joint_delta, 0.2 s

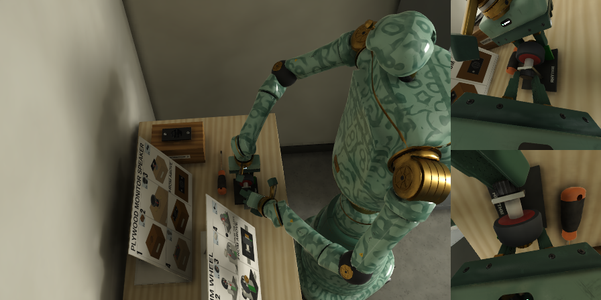R joints 55 21 -88 75 82 -84 -7, 435 -108 25, 0 1 -100, 100 0 0, 35. L joints 25 23 -62 87 43 -25 129, 432 -20 61, 46 -70 -55, -76 0 -65, 26. Torso joints 447. Base. Camera 477 757 1415, 1 -59 -81, -100 4 -5

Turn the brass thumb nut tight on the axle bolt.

R529514509536536458523500 L500499501498500504499474 B500500500
